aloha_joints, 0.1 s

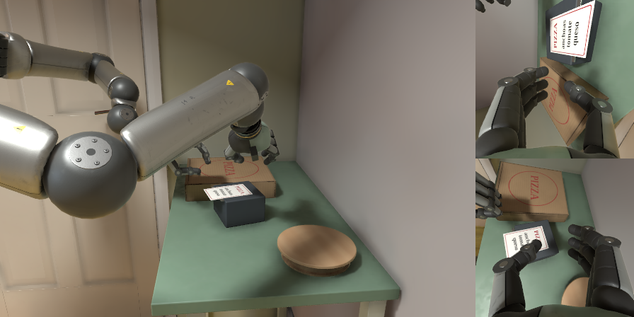R joints 64 18 -49 73 -65 -11 127, 689 67 188, 29 71 -64, 96 -16 25, 43, tips 0 -31 145, 23 30 146, 0 30 147, -23 30 147. L joints 78 54 -97 130 -47 -68 138, 575 191 137, 83 1 -56, -56 1 -83, 25, tips 0 25 145, 23 -19 146, 0 -19 146, -23 -18 146. Torso joints 716. Base. Camera 462 -718 440, 22 93 -30, 97 -23 0
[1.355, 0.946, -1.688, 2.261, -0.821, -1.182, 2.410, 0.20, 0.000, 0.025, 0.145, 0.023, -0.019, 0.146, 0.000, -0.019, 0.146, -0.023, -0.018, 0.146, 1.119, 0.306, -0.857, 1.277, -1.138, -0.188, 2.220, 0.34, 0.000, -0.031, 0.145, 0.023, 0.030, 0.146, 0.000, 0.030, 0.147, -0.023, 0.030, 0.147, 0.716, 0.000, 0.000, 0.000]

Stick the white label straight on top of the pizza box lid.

[1.243, 0.787, -1.727, 2.272, -0.822, -1.499, 2.518, 0.19, 0.000, 0.023, 0.145, 0.023, -0.018, 0.146, 0.000, -0.019, 0.147, -0.023, -0.019, 0.147, 1.127, 0.315, -0.876, 1.282, -1.127, -0.177, 2.229, 0.35, 0.000, -0.031, 0.145, 0.023, 0.030, 0.146, 0.000, 0.030, 0.147, -0.023, 0.029, 0.146, 0.716, 0.000, 0.000, 0.000]
